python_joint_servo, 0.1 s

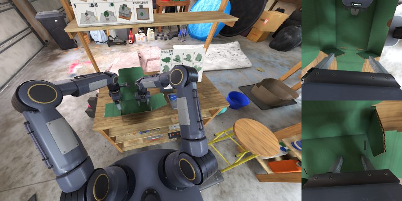R joints -12 57 8 79 -32 54 38, 542 -55 895, 1 0 -100, -1 -100 0, 59. L joints 0 47 20 82 -39 64 -55, 540 119 969, 2 0 -100, -100 0 -2, 110. Torso joints 555. Base. Head -12 52. Camera 43 -15 1562, 61 -12 -78, -20 -98 0
right.servo_j([-0.204, 0.999, 0.135, 1.373, -0.565, 0.951, 0.665])
right.gripper.move(0.059)
left.servo_j([0.003, 0.813, 0.357, 1.427, -0.674, 1.121, -0.961])
left.gripper.move(0.110)
torso.move(0.555)
base.move(0.000, 0.000, 0.000)
head.move(-0.202, 0.902)

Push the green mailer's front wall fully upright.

right.servo_j([-0.196, 1.023, 0.130, 1.375, -0.569, 0.929, 0.664])
right.gripper.move(0.060)
left.servo_j([0.005, 0.837, 0.352, 1.412, -0.674, 1.126, -0.967])
left.gripper.move(0.070)
torso.move(0.553)
